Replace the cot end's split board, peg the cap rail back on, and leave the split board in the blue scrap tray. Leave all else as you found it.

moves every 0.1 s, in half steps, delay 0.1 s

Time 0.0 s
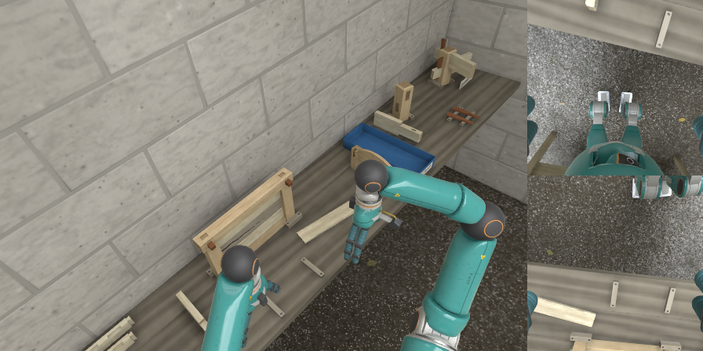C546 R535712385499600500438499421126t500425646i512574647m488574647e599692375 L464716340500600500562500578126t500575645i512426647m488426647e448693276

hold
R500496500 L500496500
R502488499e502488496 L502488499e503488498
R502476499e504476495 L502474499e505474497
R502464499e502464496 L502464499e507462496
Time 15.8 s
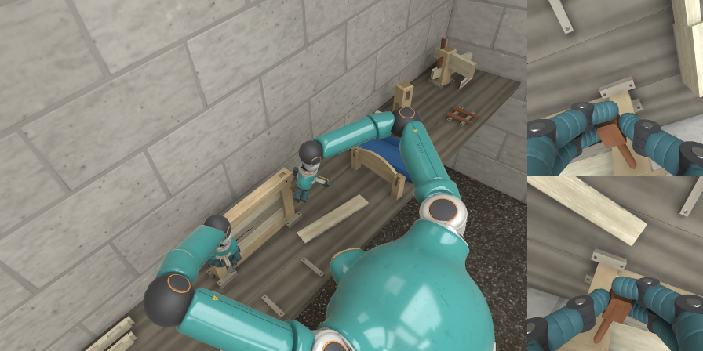C546 R497751454486598515457508410006t500488644i512506643m488516647e576689466 L433752395487598515406493468005t500511644i512495643m488484647e430657322

R452576447 L496600474e467564511
R449580449t500508497m500487495 L495608480e469566518
R451582453 L497608483500500500500e473570521
R459586459 L498608489e475576524
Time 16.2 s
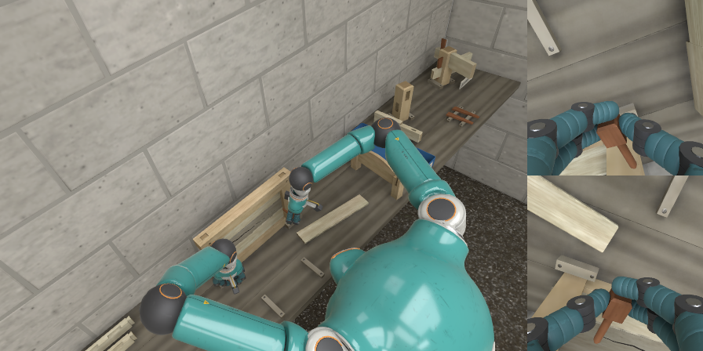C546 R487768442487598514458508410006t500488644i512506643m488516647e561699465 L433775390488598514406493468005t500511644i512495643m488484647e423671326

R470590469 L499604494t500492497m500515494e480576526
R480600479 L500598496e482580520
R488598491 L499582498e487570513
R495590496 L501560497t500492497m500514495e493550511
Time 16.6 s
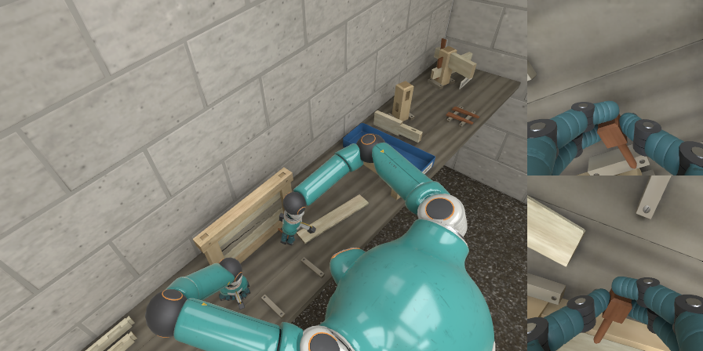C546 R482789438487598515458508410006t500488644i512506643m488516647e553711462 L432796389488598514406493468005t500512645i512495643m488484647e419687330

R499574498 L501536502i500499500
R502552499 L500522500m500513495
R500532500 L500514500t500492497
R500516500
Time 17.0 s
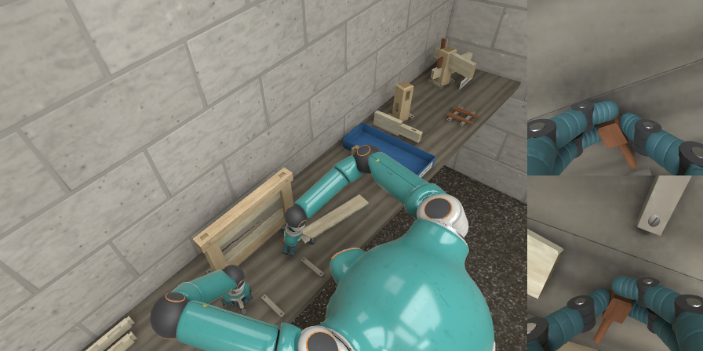C546 R481801437487598515458508410006t500488644i512506643m488516647e552718461 L432802389488598515406493468006t500512645i512494643m488484647e419692331

R501510502
R500506500
R500502500t500507498i500499500m500486495
hold
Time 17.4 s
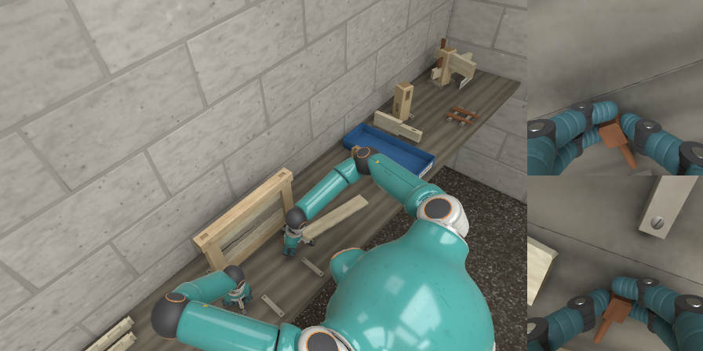C546 R482803437487598515458508410006t500488644i512505643m488515647e552719460 L432802389488598515406493468006t500512645i512494643m488485647e419692332

hold
R500500500t500506498m500489496 L499502498t500494498m500509497
R500502500t500502499m500496499 L499504498t500498499m500503499
Rt500499500i500501500m500501500 Lt500501500i500499500m500499500
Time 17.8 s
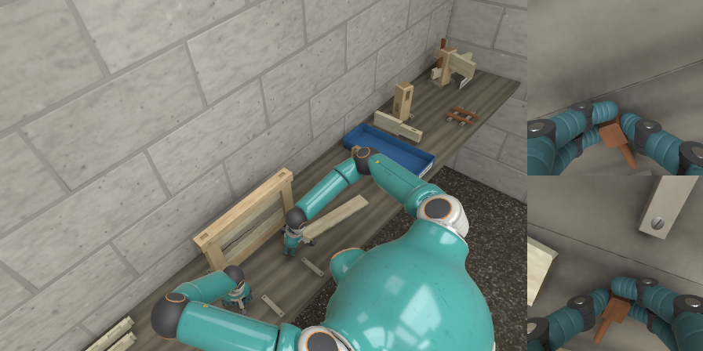C546 R482803437487598515458508410006t500487645i512505643m488515647e552719460 L432802389488598515406493468006t500512645i512494643m488484647e419692331

Rt500498500i500503500m500502500 Lt500502500i500498500m500498500
Rt500497499i500505500m500504500 Lt500503500i500496500m500496500
Rt500496499i500505500m500505500 Lt500504500i500495500m500495500
Rt500487500i500517502m500514500 Lt500515500i500482502m500486500
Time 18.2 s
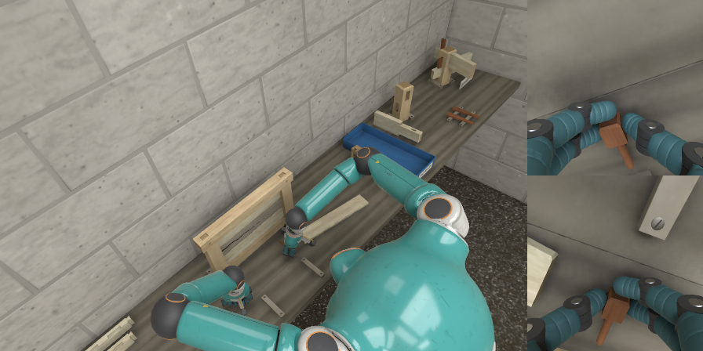C546 R482803437487598515458508410012t500483644i512508643m488517646e552719460 L432802389488598515406493468011t500515645i512492643m488482646e419692331

R500498500t500480501i500524504m500524500 L500502500t500526500i500471503m500476500
R500488500t500480501i500535503m500529499 L500490500t500530499i500467504m500470500
R500476500i500536501m500518499 L503476501t500515500i500462502m500473499
R501450502499494498500i500530499m500504500e502462508 L502452503498506501500t500504500i500469499m500491499
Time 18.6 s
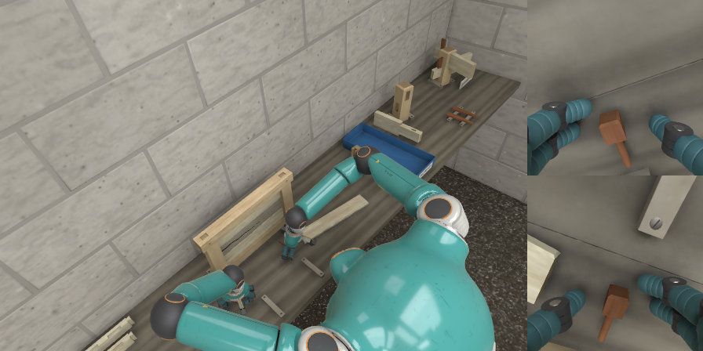C546 R482800437487598514458508410061t500462645i512539646m488543646e553718461 L433800389488598514406493468068t500543645i512461647m488455646e419691331

R503426505499486498500i500505500m500496501e508444509 L504426507498512501500t500497501i500493500m500505501
R508406509500474496500i500492501 L510408513496526500500i500508501m500509501
R513398513499462494500i500488501 L515400517493538500500i500513501m500507501
R515394517498452492500 L518396522492546498500m500504500e516440488
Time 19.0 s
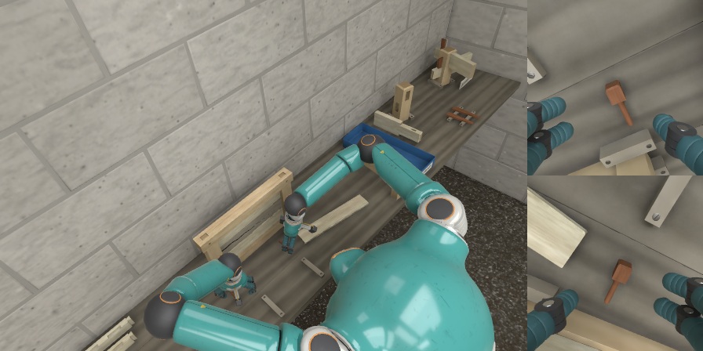C546 R483781439487598511475508403064t500460645i512543646m488540647e556705463 L434781391490599514401492486066t500540646i512456646m488459647e421679327

R514392520498448489500 L517392525491550496500i500505500
R514392524498448489500 L518392531490552499500
R515392526497446490500 L517394532490554499500
R515394528497446490500 L515396537490554499500
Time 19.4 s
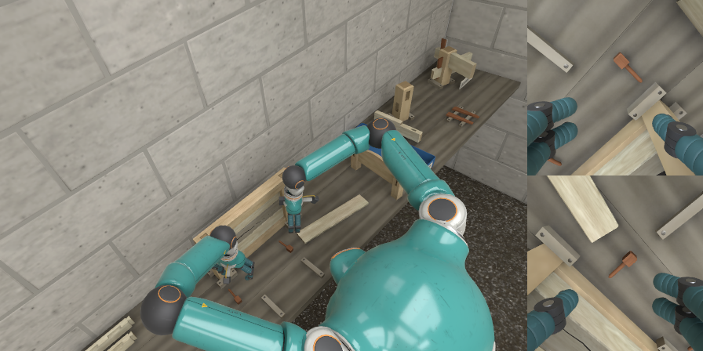C546 R487758444491599505514506401062t500460645i512539646m488539647e563692465 L438758397495599510403493524062t500540646i512461646m488461647e424669326

R511398531498446489500 L513398541490554499500
R498410539499450491500e497460490 L502410546492550498500
R482426548499456494500e481468488 L487424552492544498500
R465446558499462494500 L470444562493538500500
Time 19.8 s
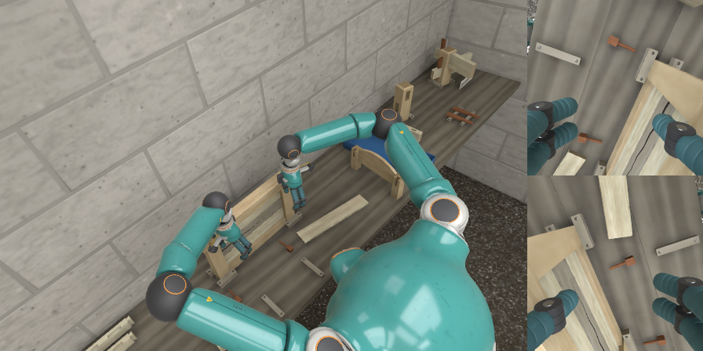C546 R486738452495600501549503413062t500460645i512539646m488539647e563684463 L439738407499600504418497557062t500540646i512461646m488461647e428665332

R451464566499468494500 L456462571496532500500
R443484569500476496500 L445482572496524500500
R443500564501482497500 L442498567497518499500
R459520548502488499500 L455518550498514501500
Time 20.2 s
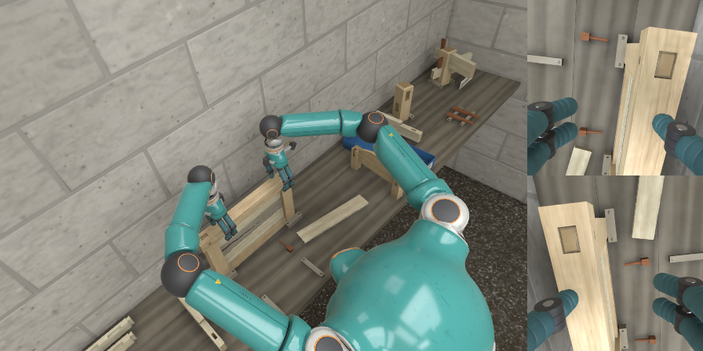C546 R475734466499600499565499424062t500460645i512539646m488539647e550685458 L428733421501600500431501572062t500540646i512461646m488461647e432670347

R474536530502494499500 L470530532501508502500
R489544513 L484540516501504502500
R496546505 L494546506
R498534501e505510504 L498538501
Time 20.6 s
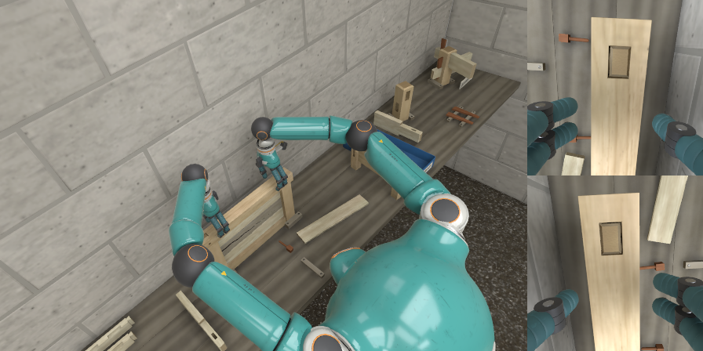C546 R472742470500600499567499426062t500460645i512539646m488539647e545690457 L424741426500600500434500575062t500540646i512461646m488461647e433677352

R500520500501498502500 L500522500
R502506499 L500510500
hold
R500502500
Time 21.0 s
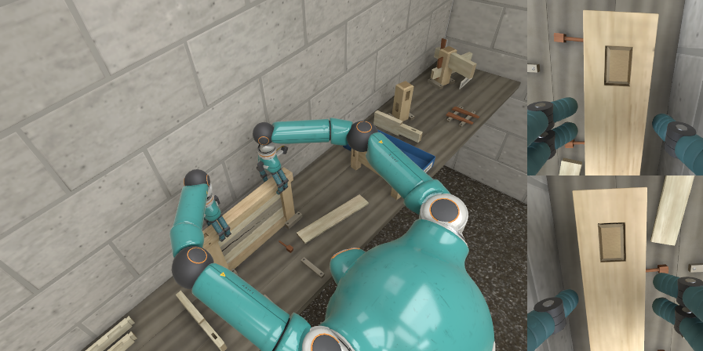C546 R472744469499600500568500426062t500460645i512539646m488539647e546690458 L424744426500600500434500575062t500540646i512461646m488461647e432678352

hold
hold
hold
Rt500508500i500492500m500492500 Lt500492500i500508500m500508500
Rt500512500i500488500m500488500 Lt500488500i500512500m500512500
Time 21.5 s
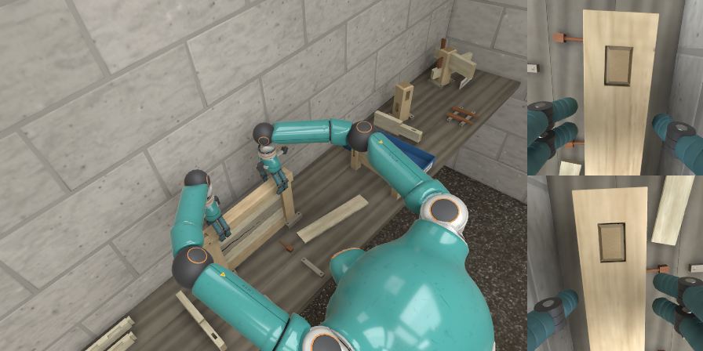C546 R472745469499600500568500426059t500462645i512538646m488538647e546690458 L424744426500600500434500575060t500539646i512462646m488462647e432678352

Rt500511500i500488500m500488500 Lt500488500i500512500m500512500
Rt500506499i500495499m500495499 Lt500493498i500505499m500505499
Rt500514496i500489498m500489497 Lt500499499i500501500m500502500
Rt500517495i500488497m500488497 Lt500493498i500504499m500504499
Ri500488497m500488497 Lt500487497i500509498m500509498
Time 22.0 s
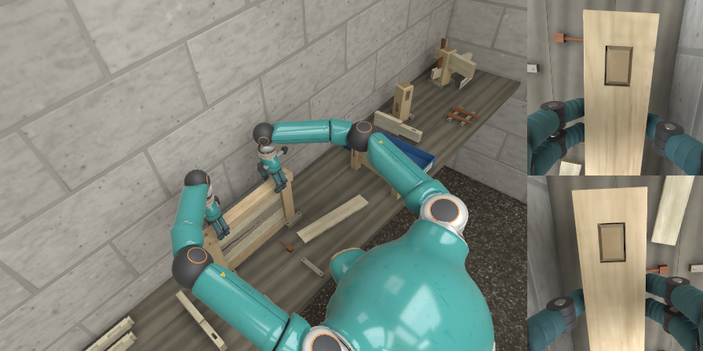C546 R472745470499600500568500426039t500472645i512528646m488528646e546690458 L424744426500600500434500575041t500529645i512471646m488471646e432678352

Rt500517495i500487497m500487497 Lt500481495i500514497m500514497
R500498500t500516495 L500498500t500481494i500515496m500515496
R500494500t500515496i500488498m500488498 L500494500t500483495i500514497m500514497e505490501
R500484500 L500484500t500484495i500512497m500512497
R500472500t500514496i500489497m500489497 L502472499t500486496i500511498m500511498
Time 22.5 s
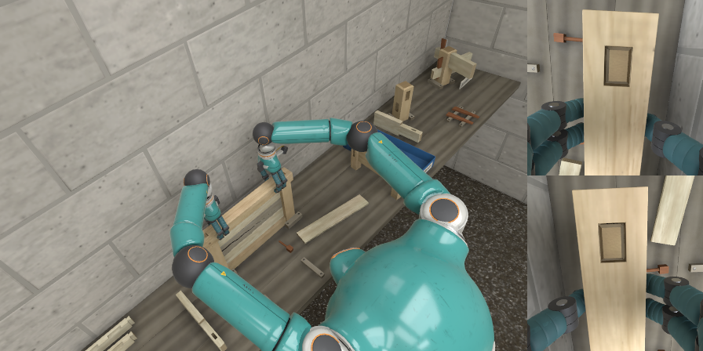C546 R472743470499600500568500426039t500472645i512528646m488528647e546689458 L424743426500600500434500575039t500528645i512472646m488472646e433676352

R500460500t500513496i500489497m500489497 L502460499t500487497m500510498
R500446500t500512497i500490498m500490498 L500446500i500510498
R504442495i500491498 L503442493t500488497m500509498
R511450487m500491498 L510448485t500489497i500509498
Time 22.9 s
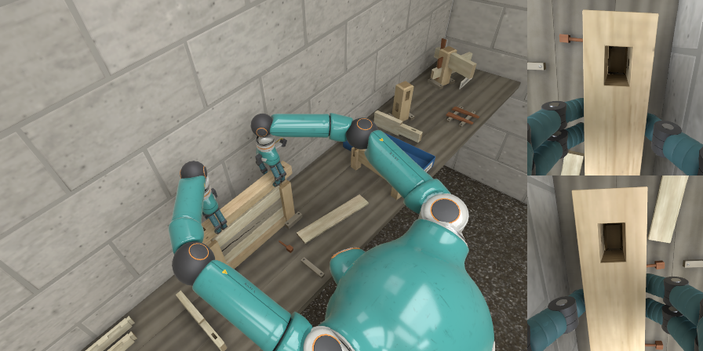C546 R472733469499600500568500426039t500472645i512528646m488528647e546685456 L424732426500600500434500575039t500528645i512472647m488472647e434672351

R522466471t500512497 L521468469i500508498m500508498
R537488450t500511497e544484516 L536488451t500490497
R548510436e554492521 L544508437
R551524430i500492498e552500520 L549522429m500507498
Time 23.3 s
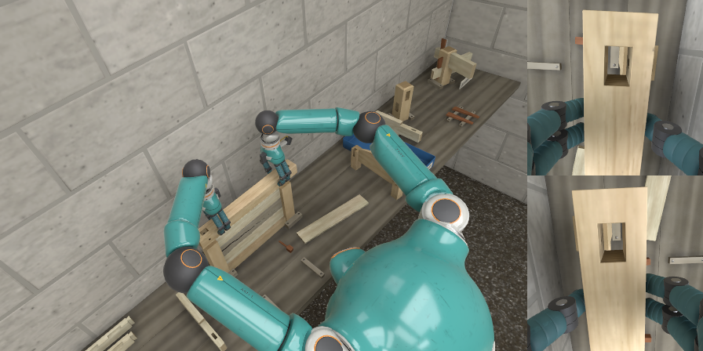C546 R479730460499600500568501426039t500472645i512528646m488528647e554682459 L431729416500600501434499575039t500528645i512472647m488472647e431666341

R550538431e545510520 L547538427
R548548432e538514517 L544548429
R547560430e532520514 L541560429
R547566430e525522511 L543566428t500489497i500509498m500509498
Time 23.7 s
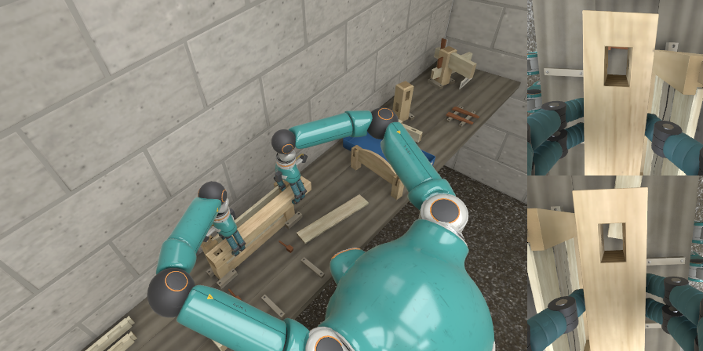C546 R489740445499600500568501426039t500472645i512528646m488528647e562684463 L441739401500600501434499575039t500528645i512472647m488472646e427665329

R545572431e520526509 L543570428
R545574431e511528507 L541574429
R544574434 L540574430
R542576438 L537576434
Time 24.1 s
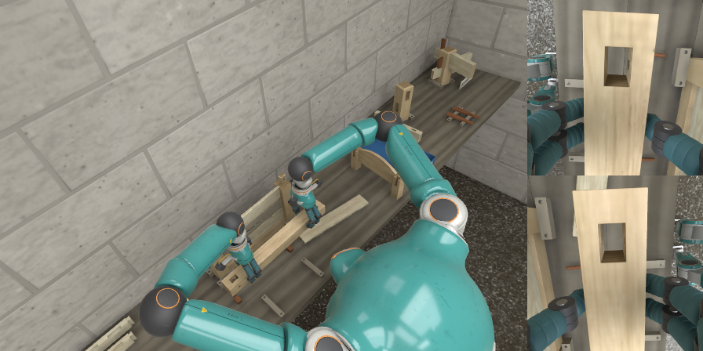C546 R499755430499600500568501426039t500472645i512528646m488528647e565690465 L451754386500600501434499575039t500528645i512472647m488472646e424668322

R537582445 L531582442
R530588457 L523588453e489532509
R520594472 L516594465e490540522
R513600483 L508600479e489552532
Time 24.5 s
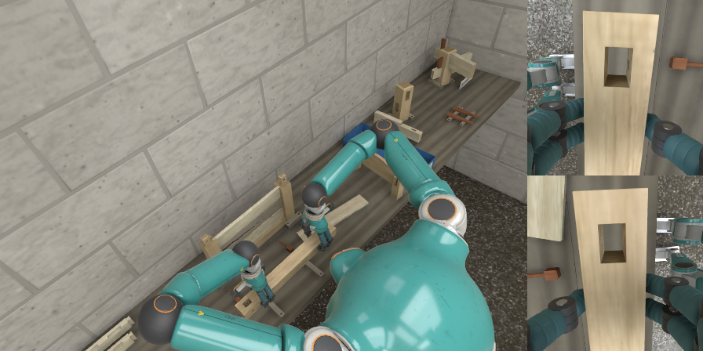C546 R505773420499600500568501426039t500472645i512528646m488528647e564700465 L457773376500600501434499575039t500528645i512472647m488472646e421675323

R508598493 L503600489e489558537
R503586498 L499588494e493556532
R503568501 L496566498e497544523
R501546502 L496546498
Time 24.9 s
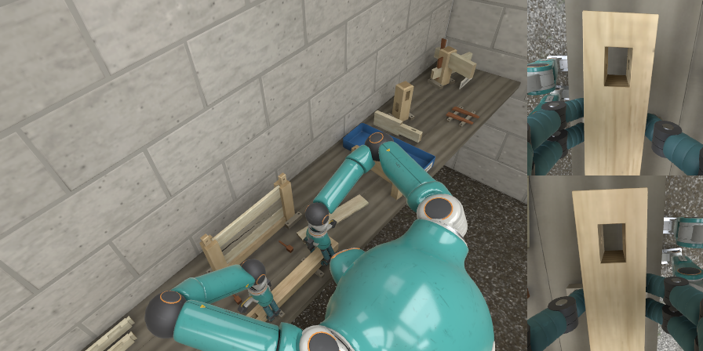C546 R506791419499600500568500426039t500472645i512528646m488528647e562711465 L458790375501600500434500575039t500528645i512472647m488472646e419686330

R502528503 L496530498
R502516503 L496518498498500501500
R500510504
hold
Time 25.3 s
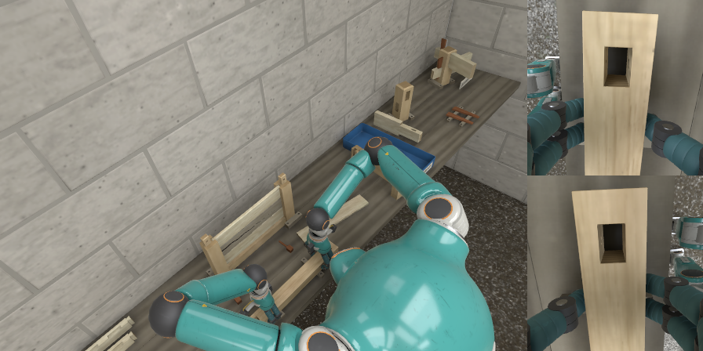C546 R505795419499600500568500426039t500472645i512528646m488528647e562714464 L458794375500600500434500575039t500528645i512472647m488472646e419689331

L496504498
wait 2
Rt500505499i500496499m500496499 Lt500495499i500505499m500504499
Rt500501500i500500501m500499500 Lt500499500i500501500m500500501
Rt500499500i500502500m500502500 Lt500501500i500498500m500498500
